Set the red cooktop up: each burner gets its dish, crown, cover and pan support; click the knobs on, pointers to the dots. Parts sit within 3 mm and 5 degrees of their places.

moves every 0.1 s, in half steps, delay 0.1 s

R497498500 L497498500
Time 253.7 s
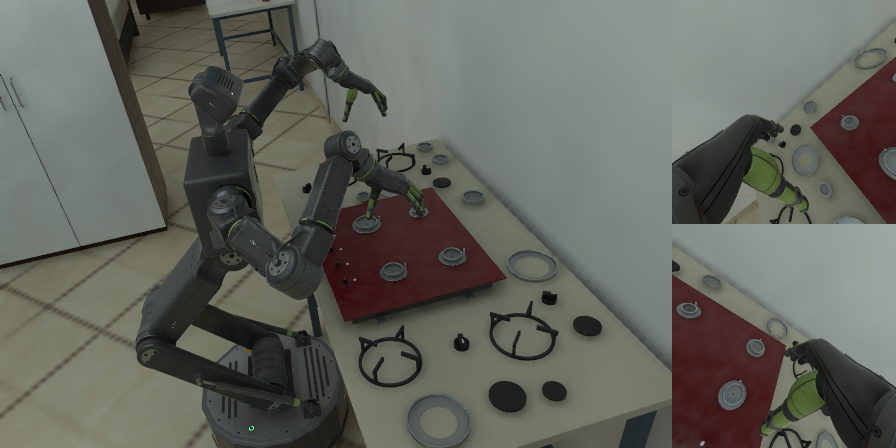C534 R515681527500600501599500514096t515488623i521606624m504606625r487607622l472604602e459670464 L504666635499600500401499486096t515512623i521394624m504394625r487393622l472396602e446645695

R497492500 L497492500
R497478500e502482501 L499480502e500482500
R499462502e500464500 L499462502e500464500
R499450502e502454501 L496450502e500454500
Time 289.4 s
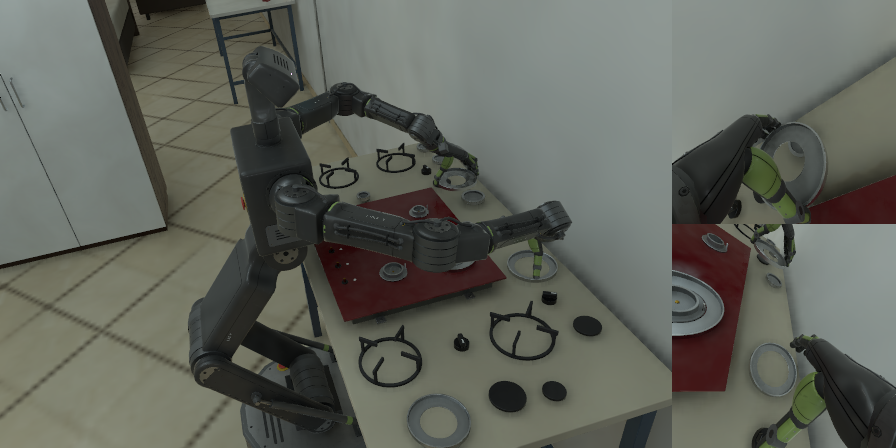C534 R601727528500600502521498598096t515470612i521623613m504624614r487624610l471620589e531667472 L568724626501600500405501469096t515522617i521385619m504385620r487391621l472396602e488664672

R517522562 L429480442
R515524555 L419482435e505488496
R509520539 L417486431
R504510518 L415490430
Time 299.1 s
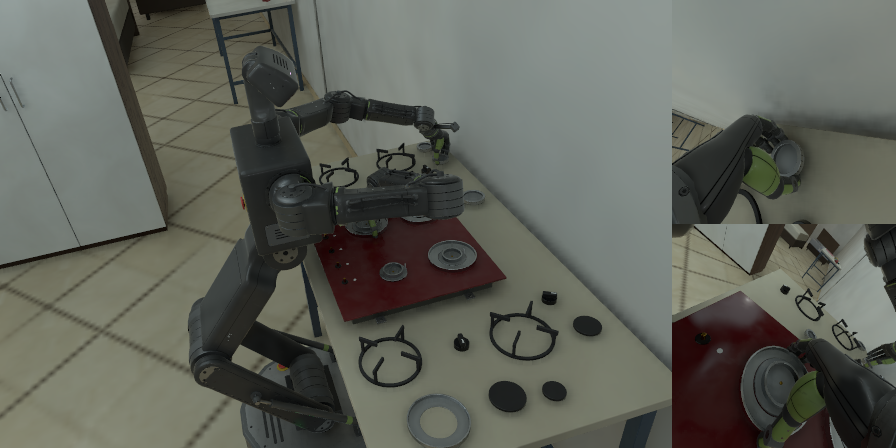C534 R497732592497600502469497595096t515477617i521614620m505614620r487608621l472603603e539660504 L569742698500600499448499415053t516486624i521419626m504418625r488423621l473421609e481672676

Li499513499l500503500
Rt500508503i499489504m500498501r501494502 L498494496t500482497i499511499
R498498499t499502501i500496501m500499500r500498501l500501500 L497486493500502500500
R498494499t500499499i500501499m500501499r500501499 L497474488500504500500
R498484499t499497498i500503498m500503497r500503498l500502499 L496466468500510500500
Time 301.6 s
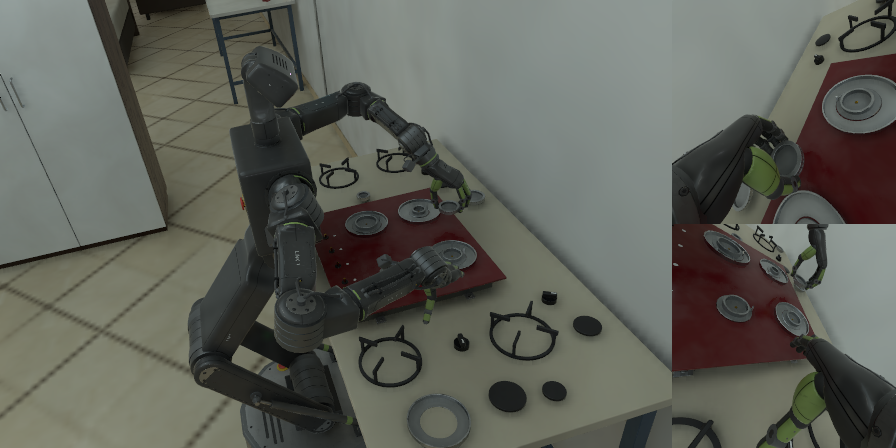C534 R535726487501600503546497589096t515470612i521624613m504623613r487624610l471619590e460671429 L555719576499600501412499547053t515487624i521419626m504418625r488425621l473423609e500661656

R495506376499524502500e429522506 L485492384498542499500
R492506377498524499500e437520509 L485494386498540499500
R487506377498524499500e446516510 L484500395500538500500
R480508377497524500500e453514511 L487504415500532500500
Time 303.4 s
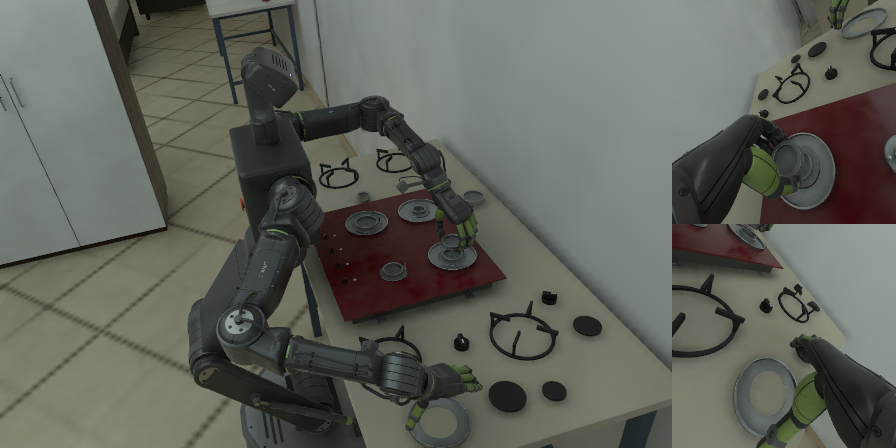C534 R525733426501600501578498562096t515470612i521624613m504623613r487624610l471619590e437679433 L551720543499600500438500579053t515487624i521419626m504418625r488425621l473423609e510663634

hold
hold
hold
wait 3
R499520494 L498512499500500497500
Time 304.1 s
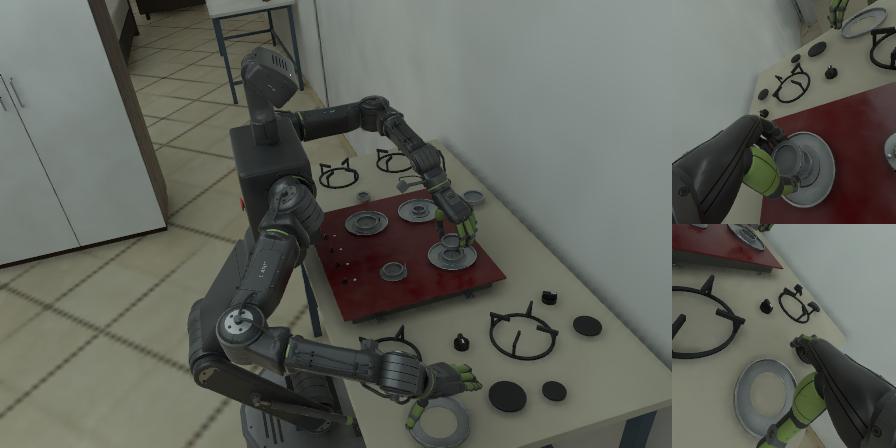C534 R525733427501600501578498562096t515470612i521624613m504623613r487624610l471619590e437679433 L551720543499600500438500579053t515487624i521419626m504418625r488425621l473423609e510663634

R500540490 L497526498
R500542493 L497528498
R500534497 L498520499
R499524502 L499514502
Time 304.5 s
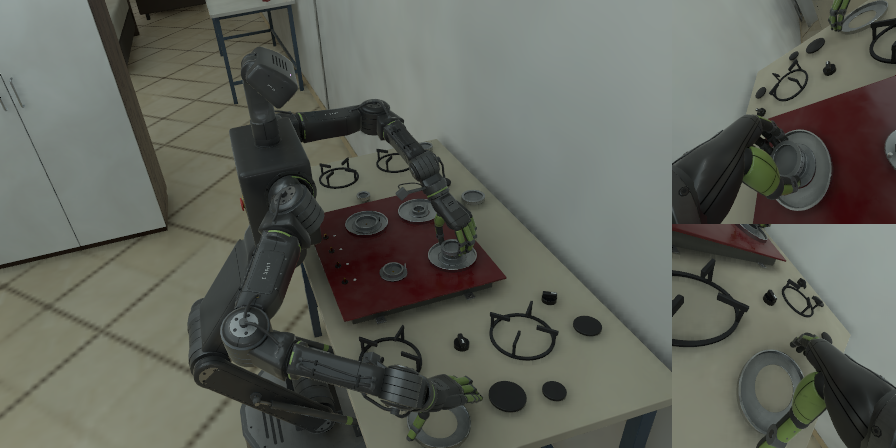C534 R525741425501600501578498562096t515470612i521624613m504623613r487625610l471619590e438681433 L551725542500600500438500579053t515487624i521419626m504418625r488425621l473423609e510667634

R498514503t500505503i500493505m500495504r500493505l501494506 L499512502
R498506503t500511507i500487509m500489508r500487509l501488510
R499502502t500512507i500487508m500489508r500487508l500488509 L499502502t502480497m501507499
Rt500504503i500489507m500489508r500488507l500491506
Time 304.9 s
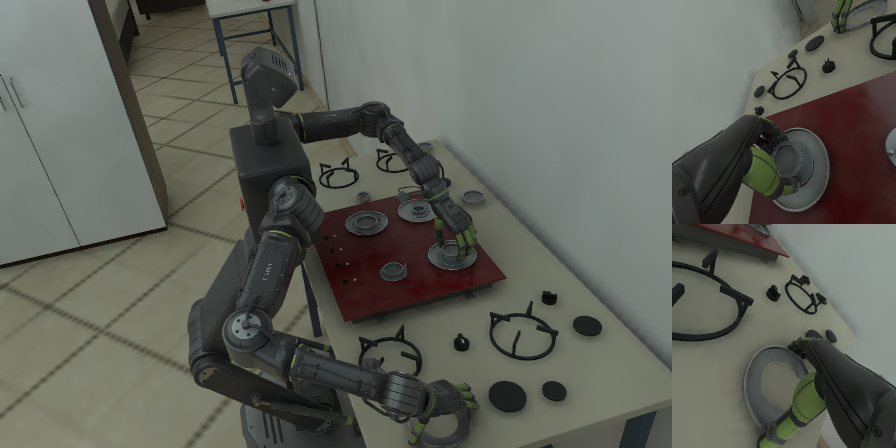C534 R525744425501600501578498562096t515475616i521616619m504616620r487613618l472607600e439682433 L551727542500600500438500579053t515487624i521420626m504419625r488425621l473423609e510668633

Rt500499498i500496501m500500499r500497502l500501499
Rt500505501i499494501m500500498
Rt500513505i499493502m500499498r500503498
Rt500515506i499492503m500497500r500500499
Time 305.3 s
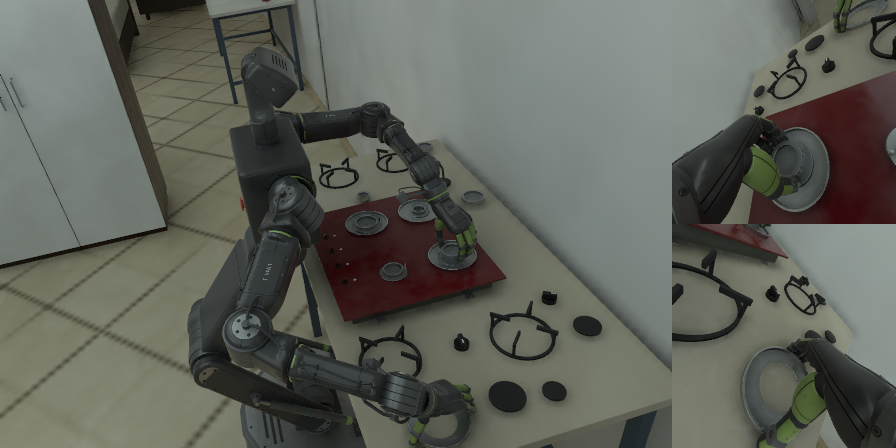C534 R525744425502600501578498562096t515476616i521615619m504616619r487611620l473605602e439682434 L551727542500600500438500579053t516487624i521420626m504419625r488425621l473423609e510668633

R499500502499500502500t500515505i500487505m500494502r500495502l499501500
Rt499514504i500485506m500493503r501495502l499500500
Rt499512504m500492503
Rt497512504i499484506r501494502
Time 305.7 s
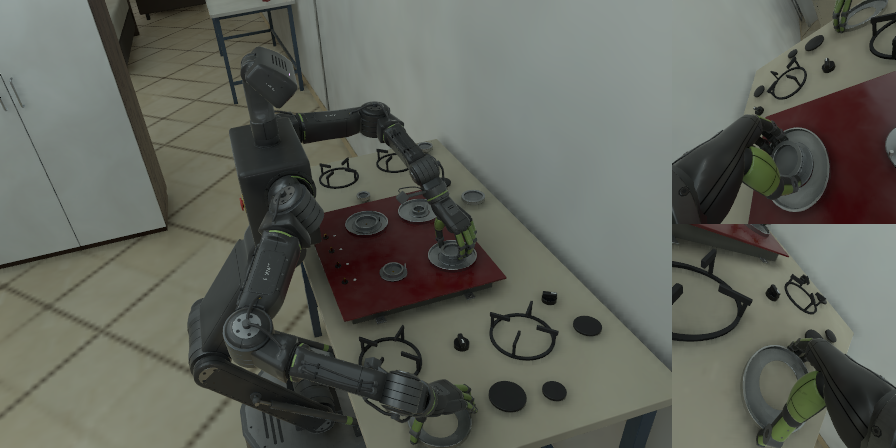C534 R525743425501600501578499562096t516479618i522616619m504616620r487611620l472605602e439681433 L551727542500600500438500579053t516487624i521420626m504419625r488425621l473423609e510668633

R498492503 L499504502
R497478505 L499508502t500485498i499508499m501505499
R496456517500494500500 Lt500495500i500503500m500502500
R493442534500488500500 L498498503t500501500i500499500m500499500r500499500l500499500
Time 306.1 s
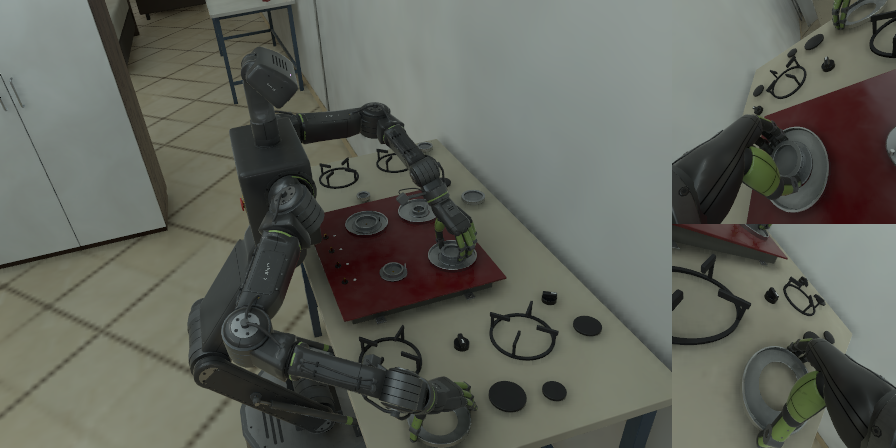C534 R524739426501600501577499563096t516477618i521615620m504615621r487610620l472605602e438680433 L551728542500600500438500579054t515488624i521419626m504419625r488425621l473423609e510668633

R491436560498482499500e486492502 L498488503t500503500i500497500m500497500r500496500l500496500
R489438583498474499500 L497476505t500505500i500495500m500495500r500494500l500494500
R487446601500468500500 L489462519t500510500i500490500m500490500r500486500l500487499
R485458610502464501500t497513504i499486505m500495501r501494502 L478456541t500499500i500501500m500502500r500496500l500496500
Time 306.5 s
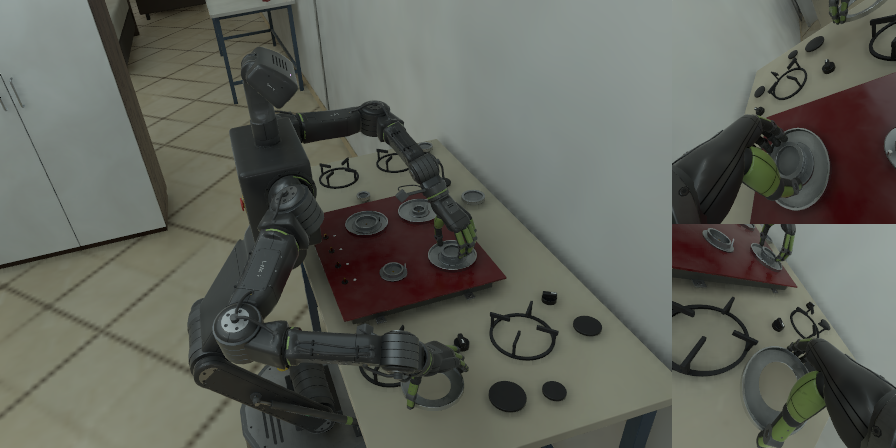C534 R523727443501600500565499576096t516477618i521615620m504615621r487610620l472605602e435677434 L550724544500600500438500579066t515493625i521413626m504413626r488417621l472415610e510666635

R485466614502462501500e511494495 L463464569e480472569
R485470617500462500500e522498494 L451476593l500501500e463476589
R484476619500462500500e531494490 L443488607t499497500l500501500e451486600
R484480619502462501500e539488486 L440496612
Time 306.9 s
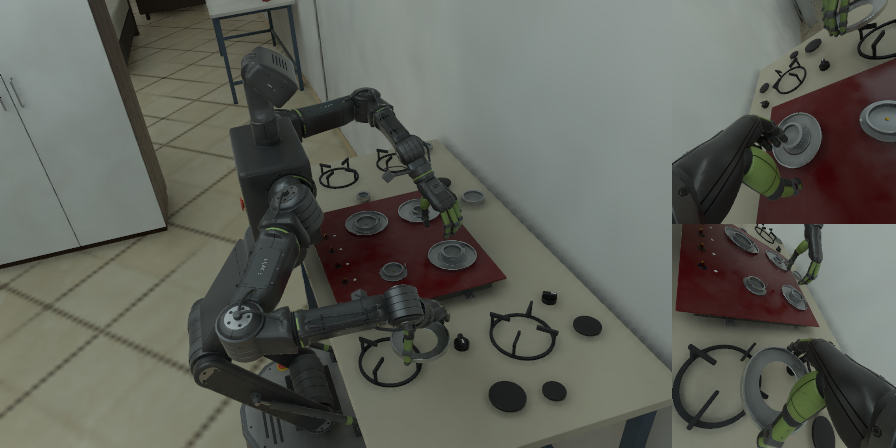C534 R520721468501600500540499592096t515477618i521615620m504615621r487610620l472605602e439676432 L541718562501600500438501579058t515490625i521417626m504417626r488417621l472414609e502661654

R485484617503462500500e554488487 L439500613502500501500
R485488617501462498500e568486487 L440502612
R484490619500462500500e584478486 L440506612
R484492619502462501500e599474489 L439508613
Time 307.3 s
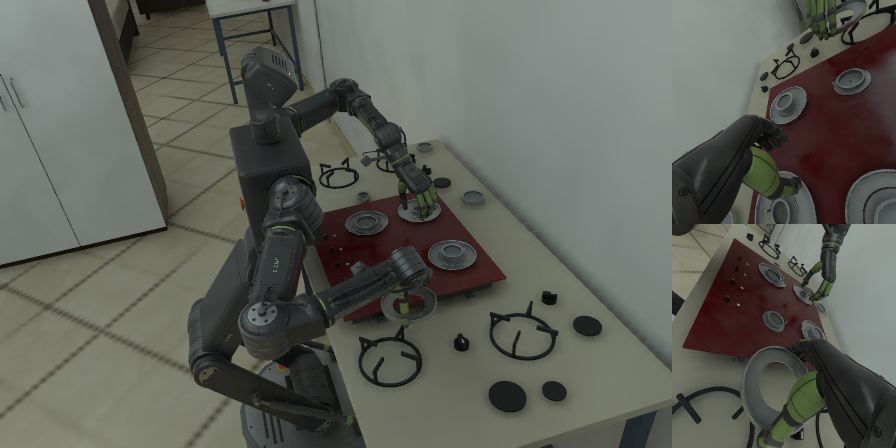C534 R516719493500600501512499599096t515477618i521615620m504615621r487610620l472605602e454672429 L528719586501600500438501578057t515489625i521417626m504418626r488417621l473416610e484661675

R485496617503462500500r501493502 L439510613
R485498617501462498500 L439512613
R486504613500464500500 L439514613
R489508605500466500500 L439516613
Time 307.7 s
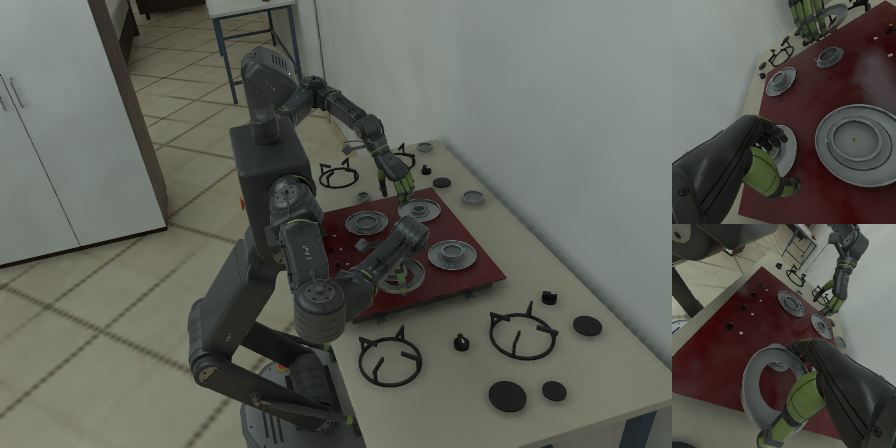C534 R513719519500600501484499599096t515477618i521615620m504615621r487610620l472605602e482663431 L515721610501600500438501579057t515489625i521417626m504418626r488417621l473416610e456662690

R491512585503472500500 L440516612
R493514561503482500500t496512503i499487505r502492502 L441518610
R495510531503492500500 L443520604
R499502509 L447522595
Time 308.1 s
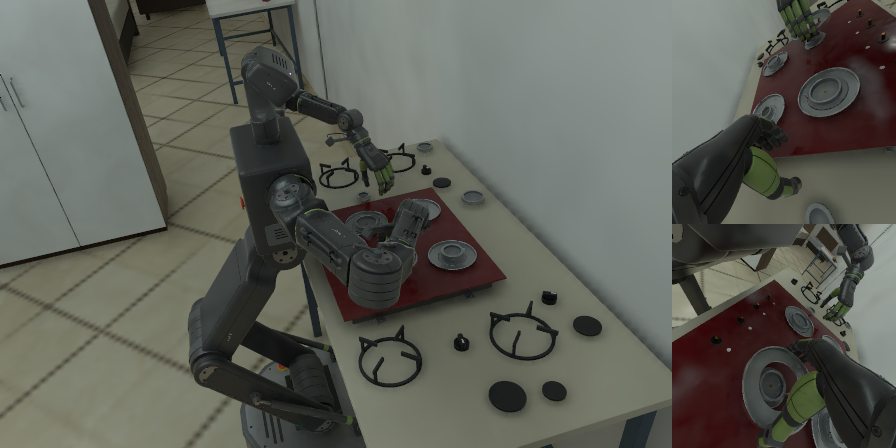C534 R512722533499600501469498595096t515478618i521615620m504615620r487610620l472605602e501658440 L502725634501600499438501578057t515489625i521417626m504418626r488417621l473416610e426663693

R501498498501500498500 L456522575
L470522555
L486514530
L496504509
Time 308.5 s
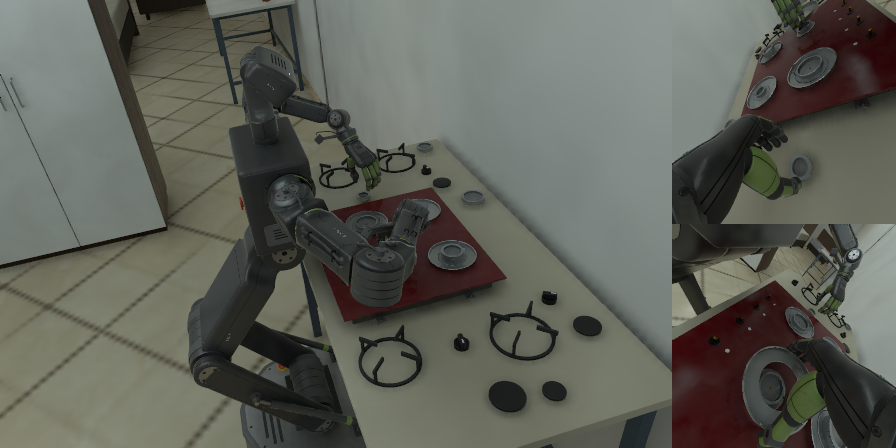C534 R512722533500600502469498595096t515478618i521615619m504615620r487610620l472605602e501658440 L496730646501600500438501578057t515489625i521417626m504418626r488417621l473416610e414662691

hold
hold
hold
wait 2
R500500497 L501500498
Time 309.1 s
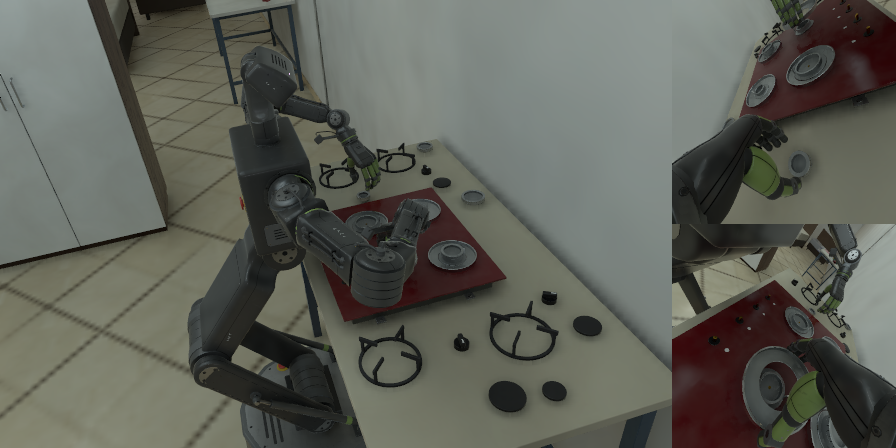C534 R512722533500600502469498595096t515478618i521615619m504615620r487610620l472605602e501658440 L495730647500600500438500579057t515489625i521417626m504418626r488417621l473416610e414662691

hold
R500500497t496510503r502491503 L501498498
hold
hold
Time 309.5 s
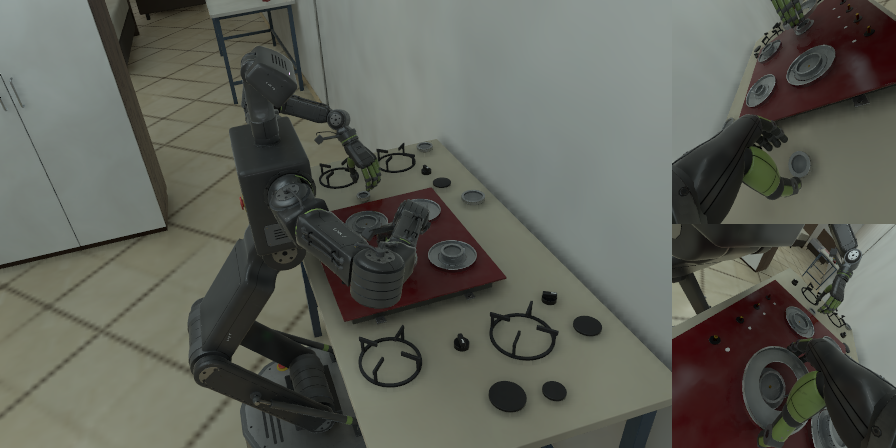C534 R512722532500600502469498595096t515478618i521615620m504615620r487610621l472605602e500658439 L496730646500600500438500579057t515489625i521417626m504418626r488417621l473416610e415662691

Rr502489503
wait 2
R499510502500500503500 L498522499
R499522504499500504500 L497542498500500503500
R500528503 L498546499
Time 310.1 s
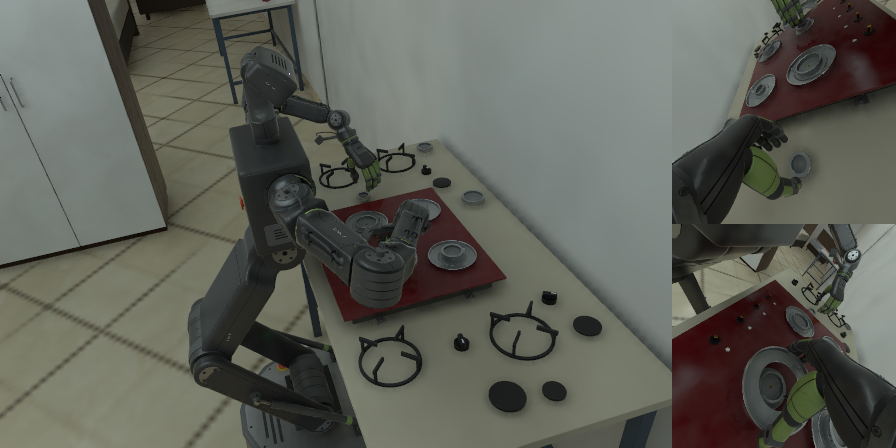C534 R512724533498600502469498595096t515477618i521615620m504615621r487609621l472605602e502658440 L495733646500600500438500579057t515489625i521417626m504418626r488417621l473416610e416663691

R500528500 L501536498499500502500
R498526499 L500524500
R498522499 L498516499t500495500i500505500m500506500r500506500l500504500
R498518499 L498508499t500489500i500511500m500512500r500512500l500510500
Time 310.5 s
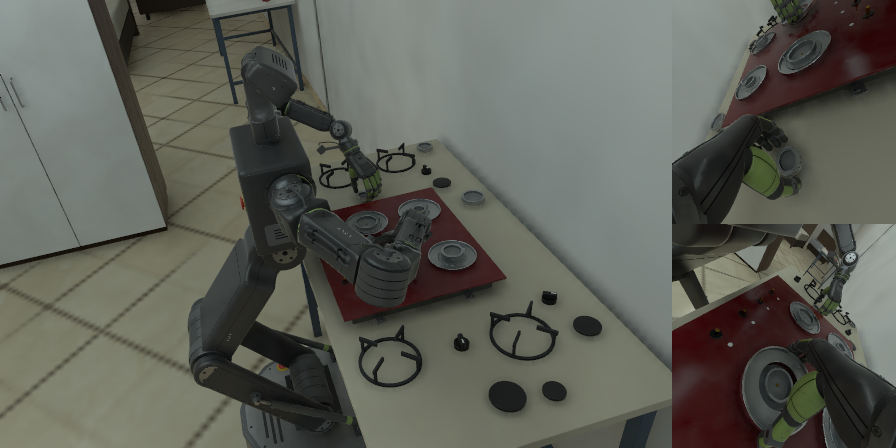C534 R512730533498600501469498595096t515477618i521615620m504615621r487609621l472605602e503660441 L496740646499600499438500578056t515489625i521417626m504418626r488417621l473416610e419664692

R500512500 Lt500489500i500512500m500512500r500512500l500510500
L500498500t500489500m500506500r500506500l500510499
Lt500498499i500502499m500501499r500505500
Lt501490498i500505499m500503499
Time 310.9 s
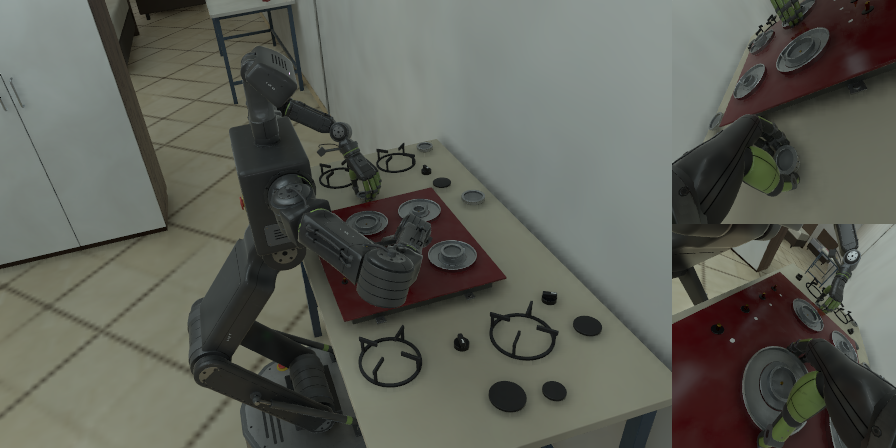C534 R512732533498600502469498595096t515477618i521615620m504615621r487609621l472605602e504660441 L495741646499600500438500579041t515482625i521427626m504427626r488429621l473428609e419664692

R498500499 Lt501483496i500509498m500505498l500501500
hold
Lt501488498i499507499
hold
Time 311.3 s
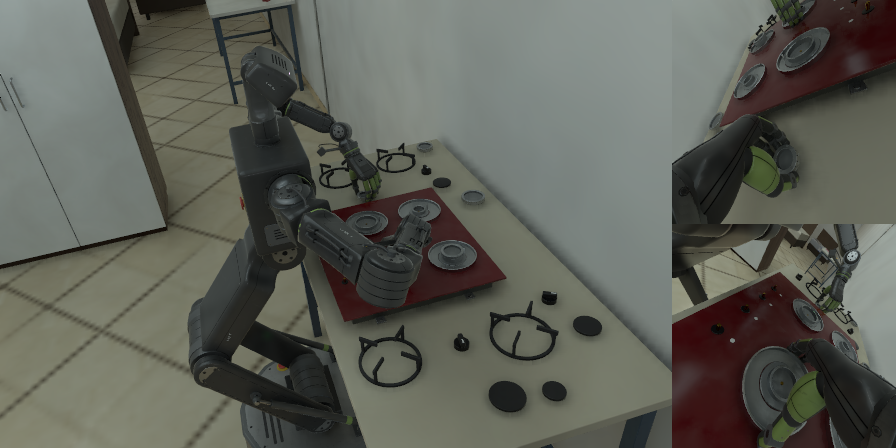C534 R512732533498600502469498595096t515477618i521615620m504615621r487609621l472605602e504660441 L495741646499600500438500579039t515481624i522426626m504426626r488432621l472430609e419664692

hold
R501498498t498506502i499494502m500498500r501495501 L500488497t501489498
R501494498t500501500i500499500m500500501r500500501 L501476496
R500486500t500498499i500502499m500502499r500502499l500502498 L509462487
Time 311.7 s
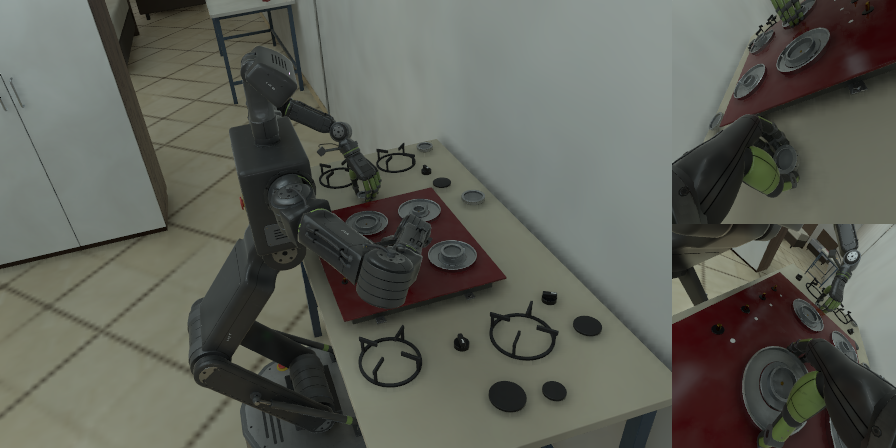C534 R512732533498600502469498595096t515477618i521616619m504615620r487610621l472605602e504660441 L496740646499600500438500578040t515481624i521426626m504426625r488432621l472430609e418663692

R501476498t505495497i500504498m500504497r500504498l500504497e496488499 L523450475
R518468488500508500500t501492494i500511491m500510491r500515489l500511492 L537446458
R541466480500520500500t499497499i500501499m500499501r500502497l500501500 L549446442
R565474468500530500500t497514507i499482509m500488507r500484504l500490507 L559448431501500498500
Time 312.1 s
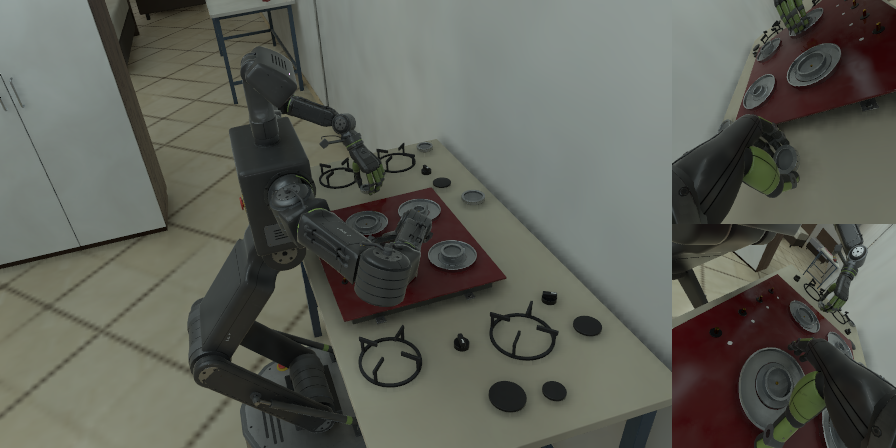C534 R514727531498600502473498596096t517470613i522623614m504622615r487620615l472612596e500659439 L502730639499600500438500579040t515481624i521426626m504426625r488432621l472430609e427664693

R583484459500538500500t498512506i499484510m500488508r500486508l500490507 L565452426e598486504
R595492453500544500500t500509504i500483508m500487506r500490504l500489506 L566458424e607480495
R601494452500548500500t500505503i500486503m500488503r500490501l500493503 L567462423e609480485
R601496452498548499500t500505503m500489502r500488500l500493504 L567470423498500499500t500488498e608484476
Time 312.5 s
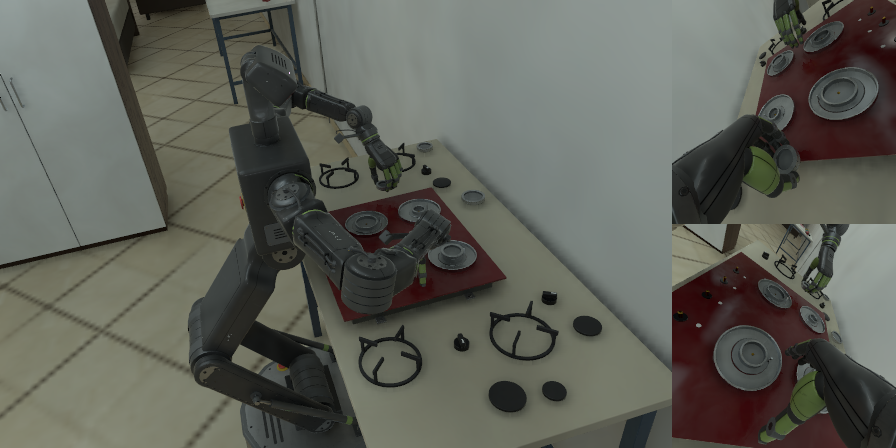C534 R536724521498600502508498600096t515483621i521601626m504605625r487602621l472598606e495659436 L518720621499600500438499579040t515481624i521426626m504426625r488432621l472430609e449661692

R601496452498548499500t500508503i500489499m500488500r500489500l500499501 L567474423t500489498m500504499
R600498453498548499500t500514502i500498499m500490500r500495500l500497502 L566484424m500505499
R600498453498546499500t500512502i500497500m500495500r500497500 L561492428500500497500
R598502452498546499500t500508501i500498500m500499500e522488513 L546508447t500488498i500508498
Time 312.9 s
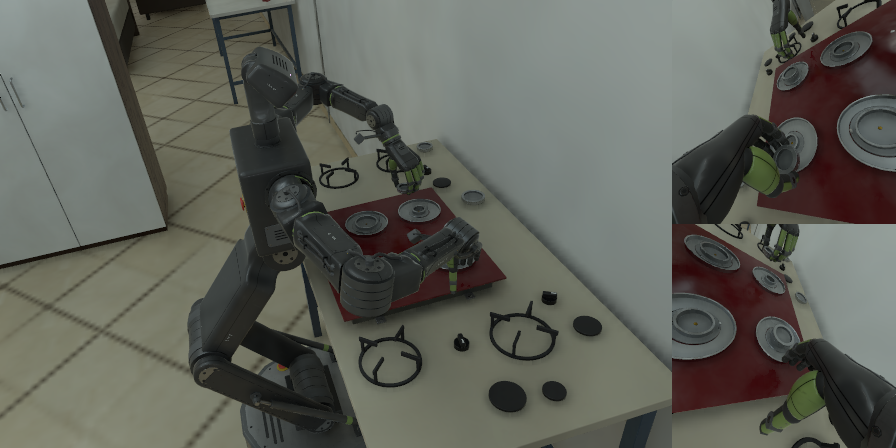C534 R555724512499600502538499592083t515495624i521592625m504593625r487592621l472595607e497659437 L531716607499600500438500579040t515481624i521427626m504426625r488432621l472430609e472659683

R598502452498548499500t500507501i500494500m500498500 L527520465t500486497i500509498
R600502453497548498500t500504500i500499500m500498500 L510516485t501484497m500506498
R599504455497546498500 Lt501489498i500506499m500504499
R599504455498546499500t500501500i500500501m500499500 L498498503
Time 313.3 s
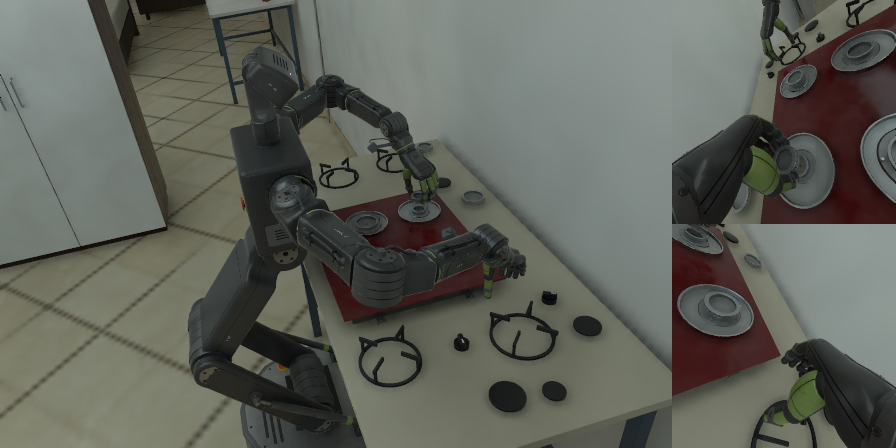C534 R578725501499600501568500573072t515502625i521589625m504591625r487591621l472593608e503657441 L537719600500600500438500579039t514481624i521427625m504426625r488432621l472430609e477660680

R600506453498548499500t500508500i500495500m500497500
R601508452498548499500t500503500i500498500m500499500e555490544
R600510453498548499500t500508500i500497500m500498500e557492551
R596510455498546499500t500496500i500504500m500502500e558500556
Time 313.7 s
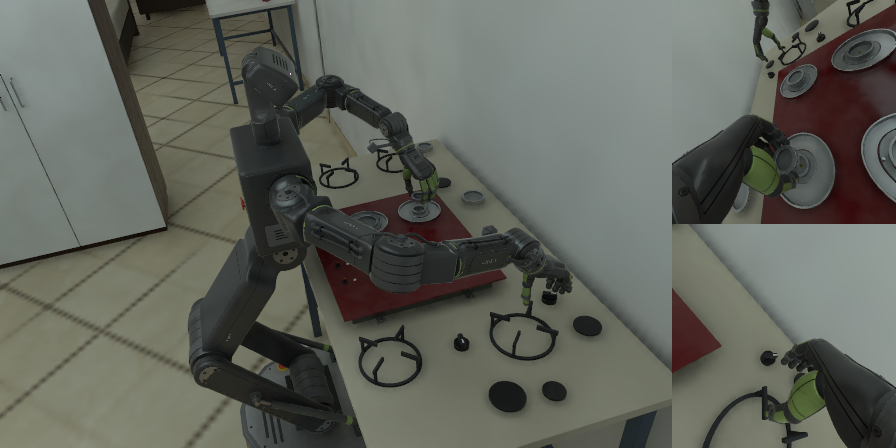C534 R600727491499600501589500545065t515507625i521586626m504589625r487591621l472593608e514655450 L537719600500600500438500579040t514481624i521427625m504426625r488432621l472430609e477660680

R586514458498542499500e554508558
R569514468497534498500
R550516479497524498500
R525512489498512499500
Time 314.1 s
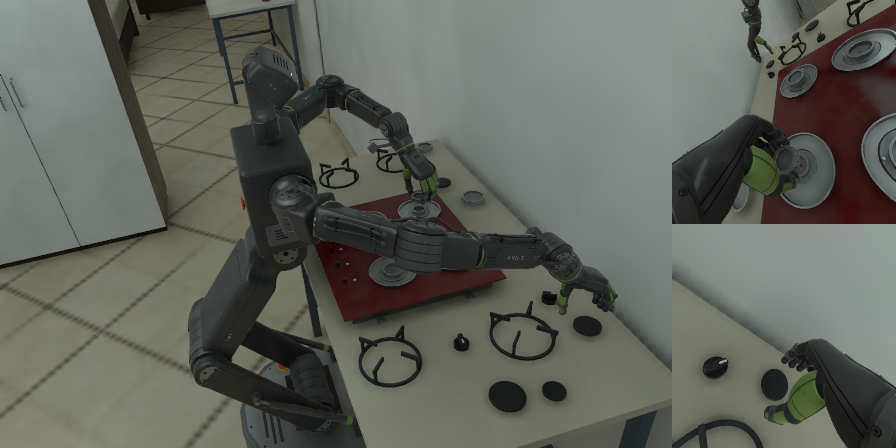C534 R617730483500600500598500518071t515504625i521590626m504591625r487591621l472593608e524658461 L537719600500600500438500579040t514481624i521427625m504426625r488432621l472430609e477660680

hold
hold
hold
hold
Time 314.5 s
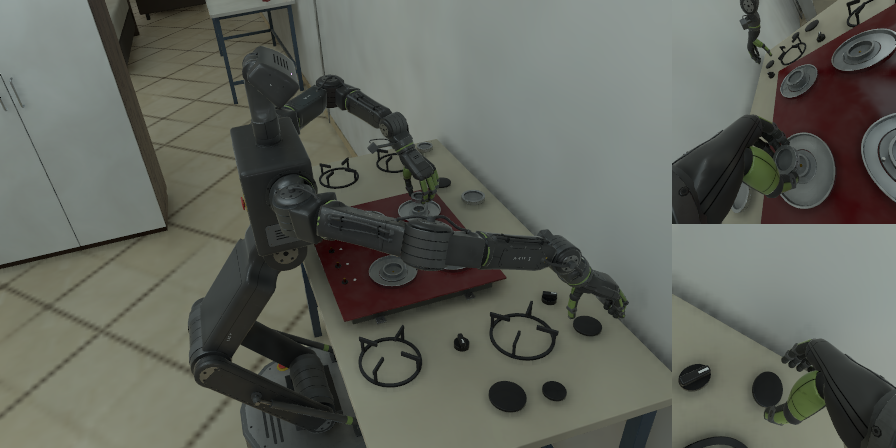C534 R620732482500600500599500515072t515504625i521590626m504591625r487591621l472593608e525659462 L536719600500600500438500579040t514481624i521427625m504426625r488432621l472430609e477660680

hold
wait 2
R497496505 L496498502
hold
hold
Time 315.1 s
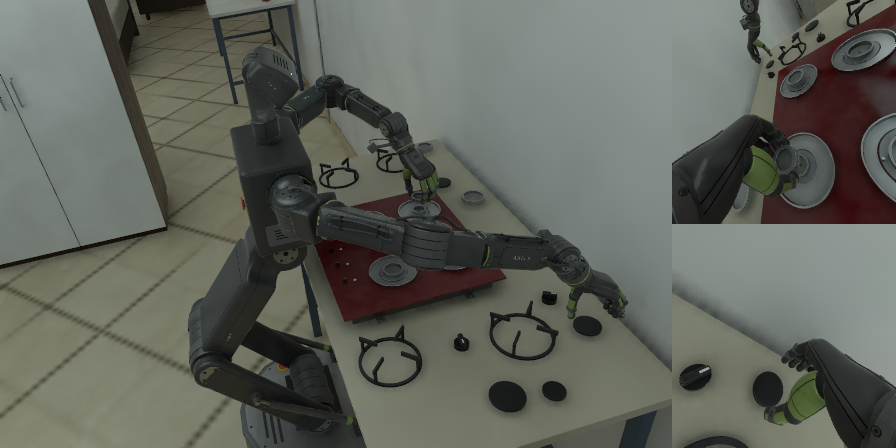C534 R620732482500600500599500515072t515503625i521590626m504591625r487591621l472593608e525659462 L536719600500600500438500579040t514481624i521427625m504426625r488432621l472430609e477660680

R496496502
hold
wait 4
R498518499 L496514502499500502500
R500540497 L496528502
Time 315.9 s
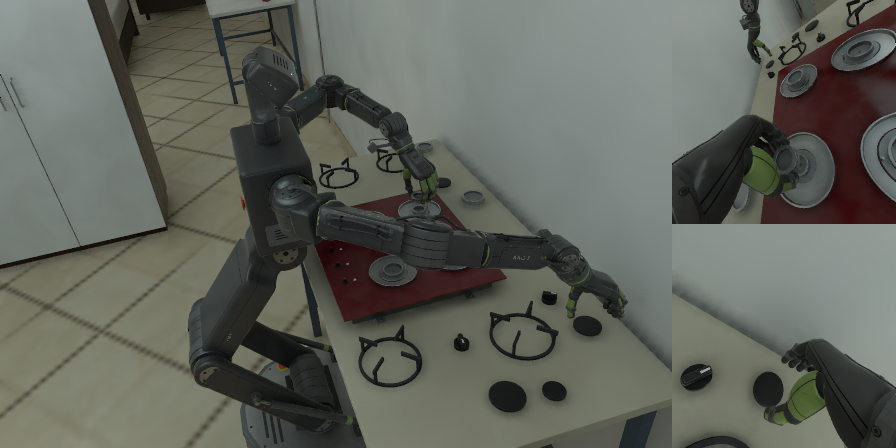C534 R620732482500600500599500515072t515503625i521590626m504591625r487591621l472593608e525659462 L536720600500600500438500579040t514481624i521427625m504426625r488432621l472430609e477660680

R498546499 L497528500
R497534500 L500520500500500500500
R499522502 L499516502
R498514503t500504500i500496500m500494500r500494500l501492501 L496512502
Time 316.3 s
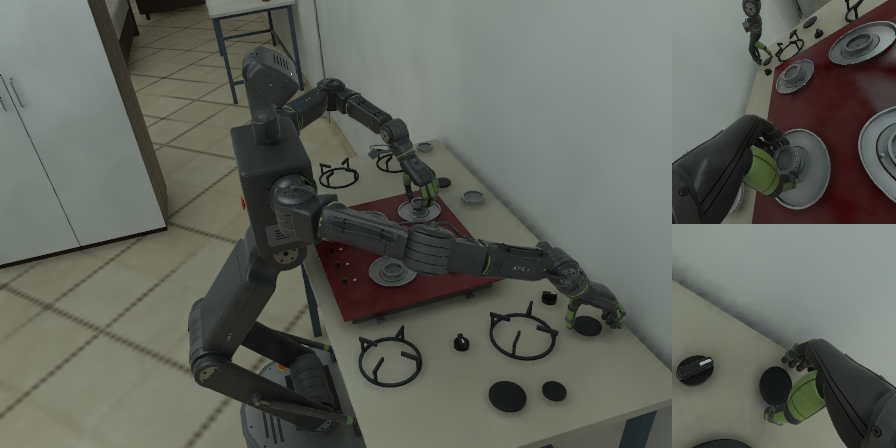C534 R620741481500600500599500515072t515503625i521590626m504591625r487591621l472593608e526664464 L536726600499600499438500579040t514481624i521427625m504426625r488432621l472430609e477663680

R496506502t500510500i500489500m500488500r500488500l501485501 Lt502489499i499507499m501505499
Rm500488500r500488500
Rt500510500i500490500m500490500r500495500l500495500 L499498502
Rt500498500i500500499m500500499r500495500l500499500
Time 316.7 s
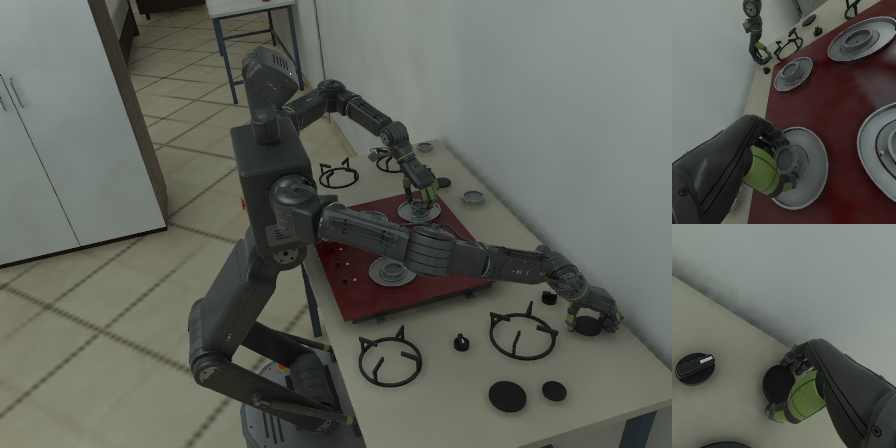C534 R620742482500600500599500515057t515509625i521581626m504580625r487579621l473579609e526665464 L536727601499600499438500579040t515481624i521427626m504426626r488432621l472430609e477664680

Rt500505500i500498500m500499500
Rt501512499i500495499m500498499l500499500
Rt501518498i500491499m500496499
hold
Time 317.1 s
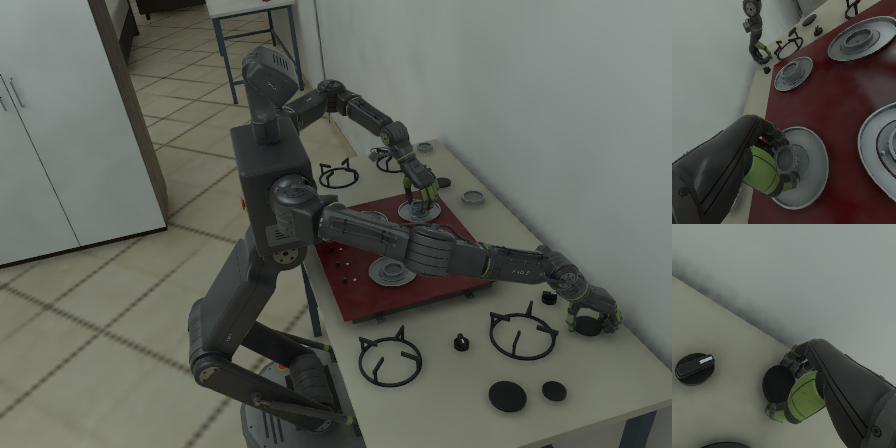C534 R620742482500600500599500515056t515510625i521581625m504580625r487576622l473578609e526665464 L536727601499600499438500579040t515482625i521427626m504427626r488432621l472430609e477664680

R497498500t501518498i500489499m500493499r500497500l500497500 L497500500
R497488500i499488499m501492499l500496500 L498504499
R495476504 L498508499t500492499i500505499m500503499
R483458513l500499500 Lt500497500i500502500m500501500
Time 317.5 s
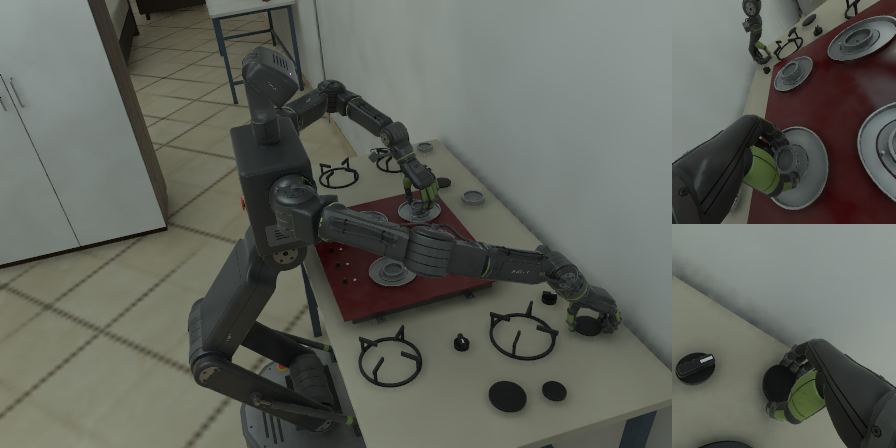C534 R620741482500600500599500515054t515510625i521580625m504580625r487573622l473575609e526664464 L536728600499600499438500579040t515482625i521427626m504427626r488432621l472430609e478664680

R469448527500498500500 Lt500501500i500499500m500499500r500499500l500499500
R451442544500496500500 L496488502t500503500i500497500m500497500r500496500l500496500
R436444558500496500500e465470460 L498476503t500505500i500495500m500495500r500494500l500494500
R427450568500496500500 L513464509t500509500i500490500m500491500r500485500l501488500e503480500
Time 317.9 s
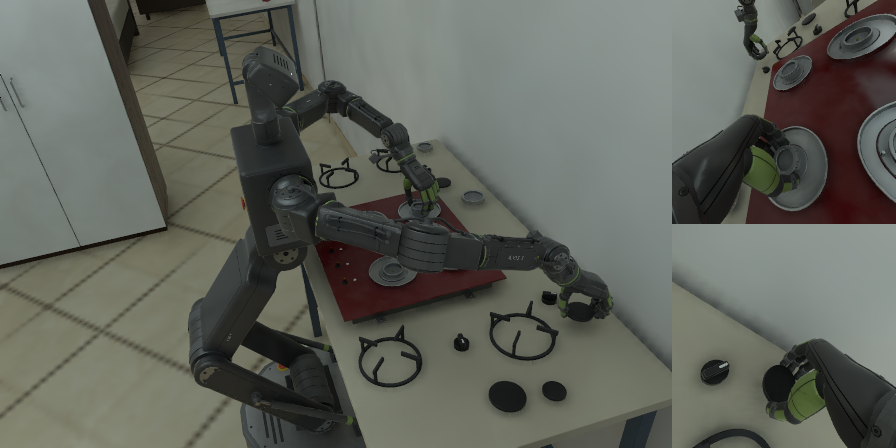C534 R612731489500600500599500517054t515510625i521580626m504580625r487573622l473574609e520655456 L536727600499600499438500579045t515484625i521425626m504424626r488430621l472428609e477664680

R420458573500494500500 L530462519t500503500i500495500m500495500r500490500l500490500e507478497
R418464577502494501500e478484479 L557470534t500512500i500486500m500486500r500482500l500485499e515486493
R417472578500494503500 L575488546t500513500i500486500m500485500r500484500l500486498
R416474580500494503500 L586498554
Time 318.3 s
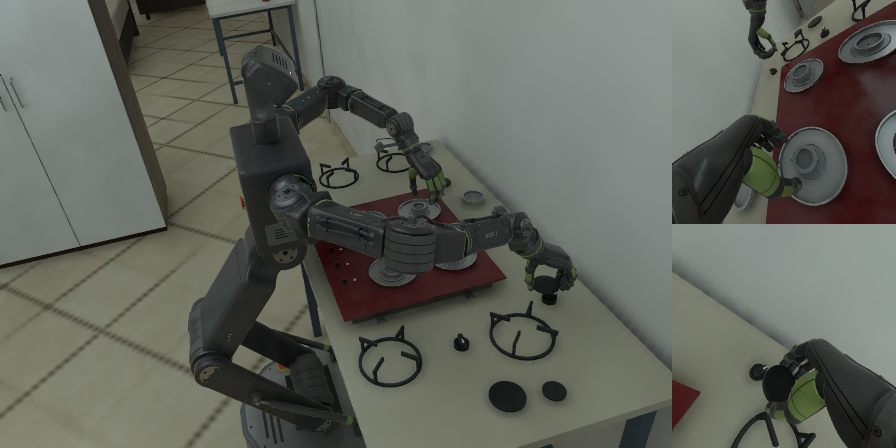C534 R596723504500600500598500520054t515510625i521580626m504580625r487573622l473575609e514652451 L545721606499600500438500579067t515494625i521412626m504412626r488412622l472412609e480661678

R416474580500494500500 L593504556t500506499l500495498
R414480579500494500500 L593512556l500497499
R414484579502492501500 L591516555
R414486579500492503500e518484520 L586520554e547520452
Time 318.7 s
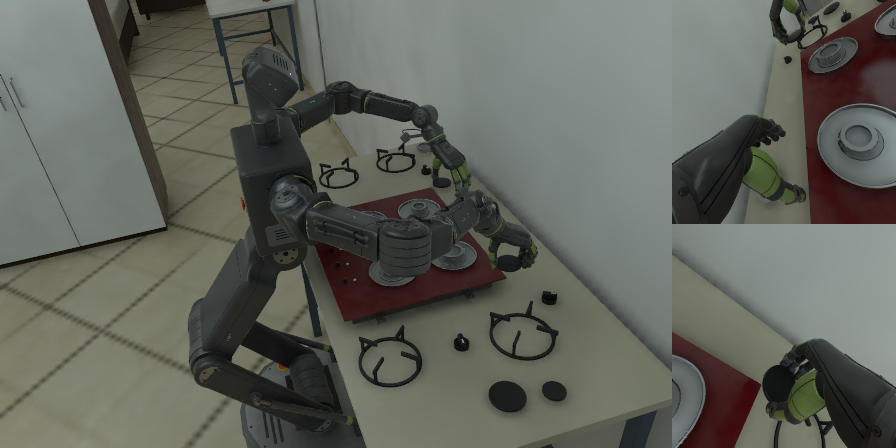C534 R576718523501600500597499525054t515510625i521580626m504580625r487573622l473575609e514651451 L568723619499600499438500579084t515503624i521404626m504403626r488404622l473404607e488667671

R414488579499494502500e527482531 L580524550
R416492576500494500500e531486539 L563528540
R423500570500494500500e532490538 L542528527
R439506555 L518516516502498497500
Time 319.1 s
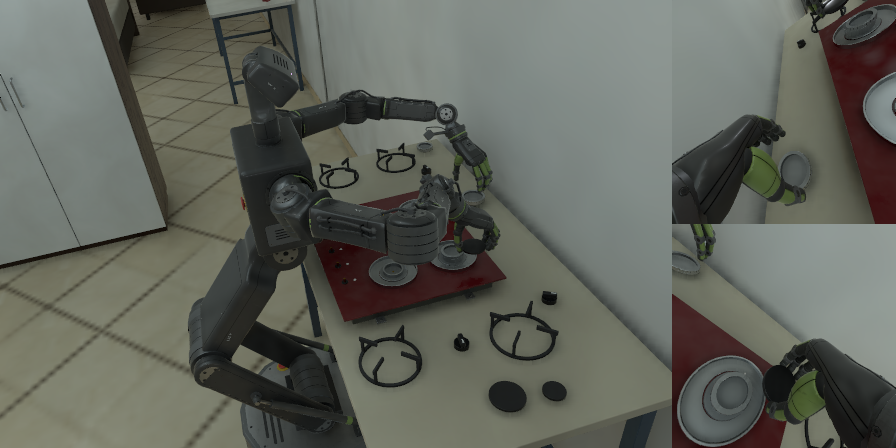C534 R560717537501600500596499529054t515510625i521580626m504580625r487573622l473575609e520647458 L582729627499600499438500579085t515503624i521404626m504403626r488404622l473404606e497671660

R455510539499498502500 L504504505
R475506521
R490502507502498501500
hold
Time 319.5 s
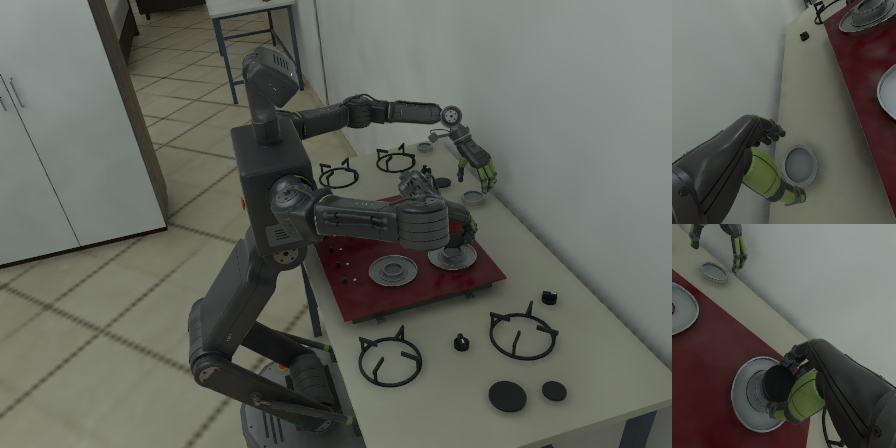C534 R552719545500600500595500531054t515510625i521580626m504580625r487573622l473575609e523648462 L583730628500600500438500578085t515503624i521404626m504403626r488404622l473404606e497672660

Rt499518498
hold
hold
R501508498 L497520500
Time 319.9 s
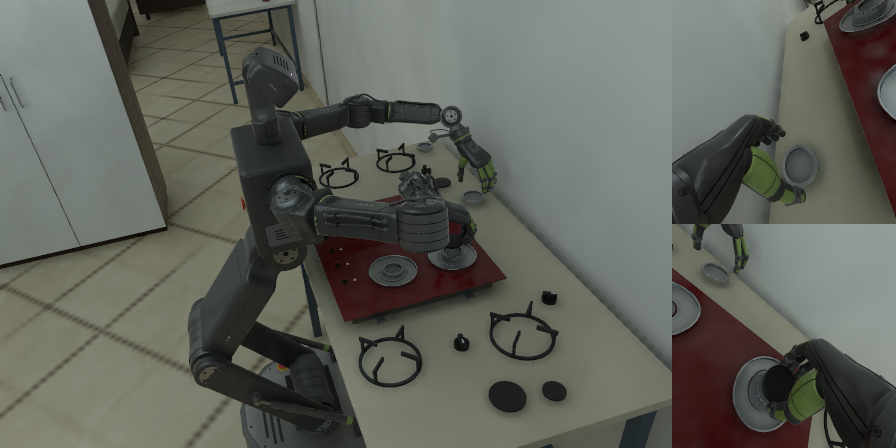C534 R552719544500600500595500531054t514510625i521580626m504580625r487573622l473575609e523648462 L583730628500600500438500578085t515503624i521404626m504403626r488404622l473404606e497671660

R503518495 L497542500
R502520497 L498546499
R498518499 L500534500
R497514500498500499500t502518498 L497524500
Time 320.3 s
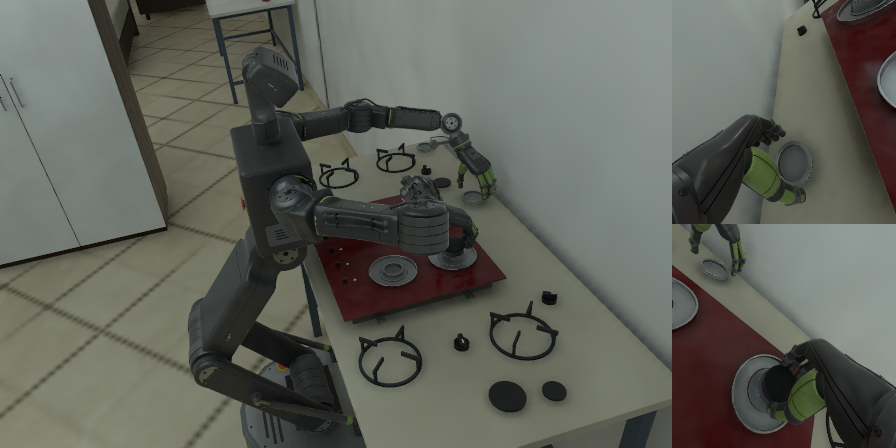C534 R553723544500600500595500531054t514510625i521580626m504580625r487573622l473575609e524650462 L584738628500600500438500578085t515503624i521404626m504403626r488404622l473404606e498677658

R497510500 L496516499t500493500i500504499m500505499r500506500l500505502
L497508500t500487500i500510499m500511499r500512500l500511503
L497502500t500487500i500511500m500512500r500512500l500511502
Lt500499500i500501500m500500501r500505500l500502500
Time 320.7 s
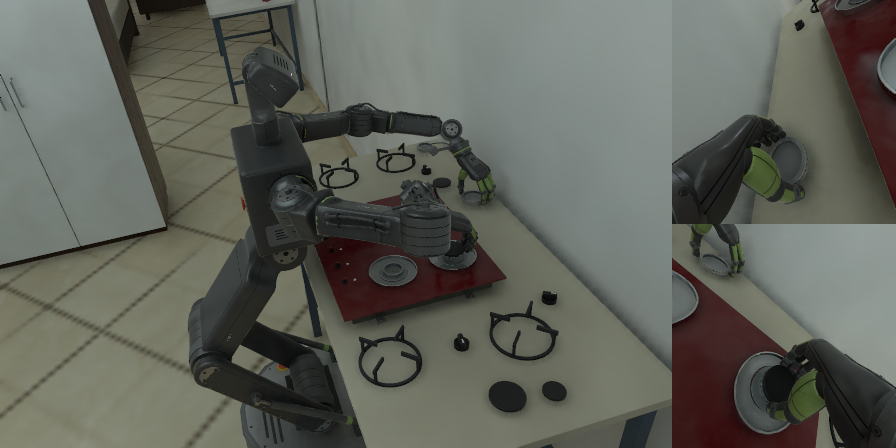C534 R553725544500600500595500531054t515510625i521580626m504580625r487573622l473575609e524651463 L583742628500600500438500578070t515495624i521411625m504410625r488412622l473413610e498678657

L497496500t500493500i500502500m500499500
Lt501486500i500505500m500501499
Lt501482500i500509501m500504500
Lt501485500m500505500
Lt500483499i499513500m500508500r500503500l500503500
